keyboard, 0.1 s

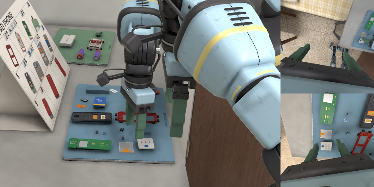R 24 600 1014, 0 100 0, -36 0 93, 58. L 83 391 718, 0 100 0, -2 0 100, 110. Base. Camera 1467, 3 45 89, 100 -6 0

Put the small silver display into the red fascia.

R> a1 f7 s2 e4
